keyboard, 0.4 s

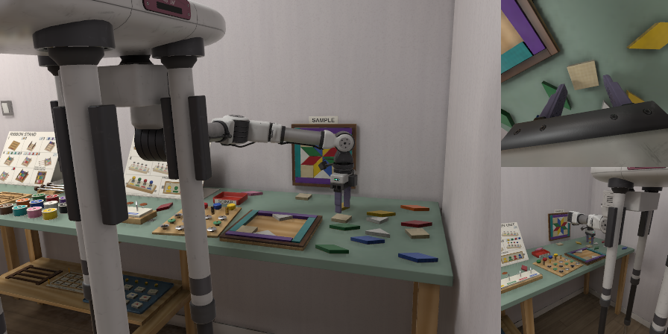R 298 429 1297, -1 100 -1, 56 1 83, 66. Base. Camera 479, -1 21 98, 100 4 0

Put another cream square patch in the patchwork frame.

> a4 f26 w2
